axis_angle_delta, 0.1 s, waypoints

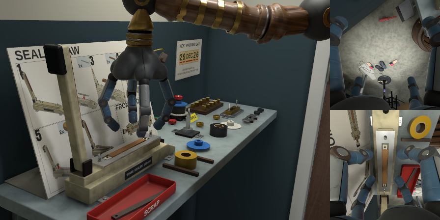R 558 -39 114, 0 1 -100, -54 84 0, 79, tips 0 -49 179, 50 0 179, 0 49 179, -50 0 179. L 679 409 284, 0 0 -100, 0 -100 0, 195, tips 0 110 179, 110 0 179, 0 -110 179, -110 0 179. Base. Camera 270 694 365, 28 -92 -26, -95 -30 5

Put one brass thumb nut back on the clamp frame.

right position: -1.2 -6.4 4.1; rotation: -0.44 0.75 -0.49 0.8; gripper: 4.8; thumb: 0.0 1.7 0.0; index: -1.7 0.0 0.0; middle: 0.0 -1.7 0.0; ring: 1.7 0.0 0.0
left position: 0.0 -0.1 0.0; rotation: 0.63 -0.78 -0.05 0.1
base: 0.0 0.0 0.0
